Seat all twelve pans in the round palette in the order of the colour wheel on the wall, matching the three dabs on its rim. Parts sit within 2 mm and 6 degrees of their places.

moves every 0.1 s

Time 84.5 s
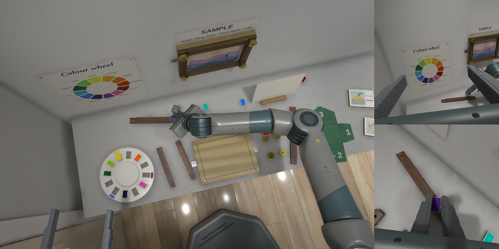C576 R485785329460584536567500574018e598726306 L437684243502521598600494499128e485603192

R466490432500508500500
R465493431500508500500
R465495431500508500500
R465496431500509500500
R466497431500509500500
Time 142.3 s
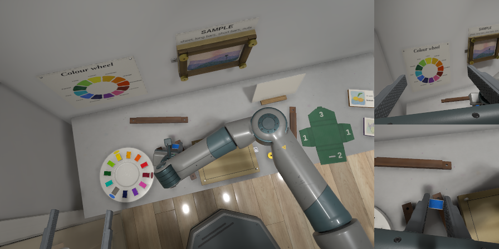C576 R488782300504586551600500494029e561703299 L437685243502521598600494499128e485603192

R443499458500474500500e463497479
R443499458500474501500
R442500458500474501500
R443501458499474501500
R443501457500474501500
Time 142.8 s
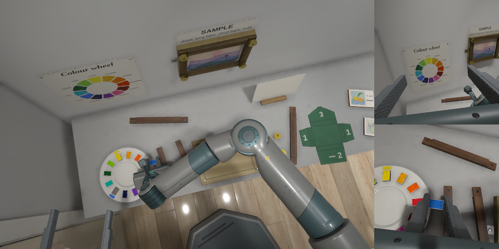C576 R465783284486586549596499528029e547703290 L437685243502521598600494499128e485603192

R443501458500474501500
R443502457500474501500e469502473
R443503458500474500500
R444504458500474501500
R446506459500474501500
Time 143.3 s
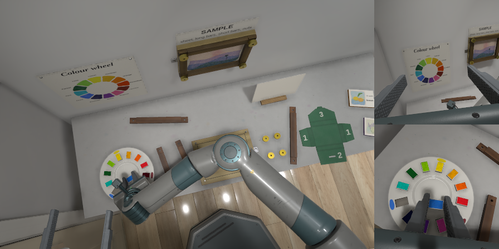C576 R442784268471586541580499560029e534704280 L437685243502521598600494499128e485603192

R452510464500474501500
R461514470500475501500
R474517480499478501500
R486516488499482501500
R495511495500488501500
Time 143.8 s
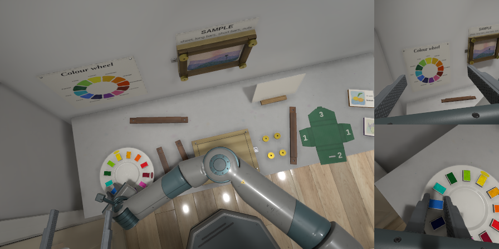C576 R427790257459586529557500582029e529708273 L436685243502521598600494499128e485603192

hold
hold
hold
hold
hold
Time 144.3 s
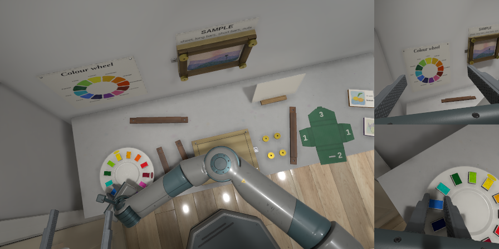C576 R427792256457586527553500585029e529709274 L437685243502521598600494499128e485603192

hold
hold
R502499500
R503499501
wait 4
R501501500500501500500
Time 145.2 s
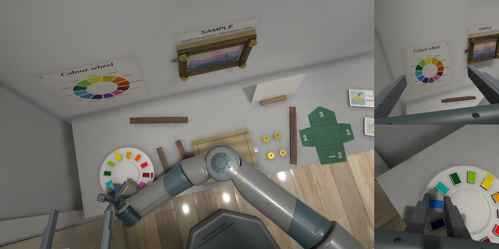C576 R427792257457586527553500585029e530709274 L437685243502521598600494499128e485603192

R500503500
R500506499
R501506499500501500500
R501506500
R501505500
